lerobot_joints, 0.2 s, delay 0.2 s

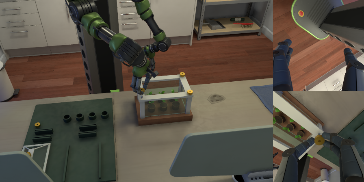R joints -6 22 67 39 -98 78, 569 -103 960, 0 0 -100, 33 -94 0, 17, tips 0 -17 145, 12 17 146, -12 17 146. L joints 34 -10 45 0 -95 0, 78 217 704, -28 -20 -94, -77 -53 34, 126, tips 0 75 145, 12 -74 147, -12 -74 147. Torso joints 825. Base. Camera 1292 -554 1640, -67 39 -63, 52 85 -3
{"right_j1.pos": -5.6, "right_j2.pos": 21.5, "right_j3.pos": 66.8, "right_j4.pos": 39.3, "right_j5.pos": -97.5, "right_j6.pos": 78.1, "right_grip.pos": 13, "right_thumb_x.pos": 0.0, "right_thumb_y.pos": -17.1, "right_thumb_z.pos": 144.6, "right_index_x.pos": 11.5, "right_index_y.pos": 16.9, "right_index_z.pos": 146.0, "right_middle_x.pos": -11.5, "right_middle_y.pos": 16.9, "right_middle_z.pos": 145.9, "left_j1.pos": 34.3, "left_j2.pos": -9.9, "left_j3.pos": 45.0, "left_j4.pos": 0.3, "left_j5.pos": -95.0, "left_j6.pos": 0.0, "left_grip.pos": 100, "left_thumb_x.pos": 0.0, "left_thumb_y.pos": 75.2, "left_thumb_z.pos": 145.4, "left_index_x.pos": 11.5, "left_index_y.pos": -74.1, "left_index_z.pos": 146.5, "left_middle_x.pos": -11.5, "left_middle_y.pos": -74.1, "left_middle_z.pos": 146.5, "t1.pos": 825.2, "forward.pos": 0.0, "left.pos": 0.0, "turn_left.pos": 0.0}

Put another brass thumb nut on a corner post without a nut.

{"right_j1.pos": -5.7, "right_j2.pos": 21.9, "right_j3.pos": 64.4, "right_j4.pos": 39.1, "right_j5.pos": -95.8, "right_j6.pos": 76.8, "right_grip.pos": 2, "right_thumb_x.pos": 0.0, "right_thumb_y.pos": -9.9, "right_thumb_z.pos": 142.0, "right_index_x.pos": 11.5, "right_index_y.pos": 11.3, "right_index_z.pos": 144.2, "right_middle_x.pos": -11.5, "right_middle_y.pos": 9.4, "right_middle_z.pos": 143.2, "left_j1.pos": 34.3, "left_j2.pos": -9.9, "left_j3.pos": 45.0, "left_j4.pos": 0.3, "left_j5.pos": -95.0, "left_j6.pos": 0.0, "left_grip.pos": 100, "left_thumb_x.pos": 0.0, "left_thumb_y.pos": 75.2, "left_thumb_z.pos": 145.4, "left_index_x.pos": 11.5, "left_index_y.pos": -74.1, "left_index_z.pos": 146.5, "left_middle_x.pos": -11.5, "left_middle_y.pos": -74.1, "left_middle_z.pos": 146.5, "t1.pos": 825.2, "forward.pos": 0.0, "left.pos": 0.0, "turn_left.pos": 0.0}
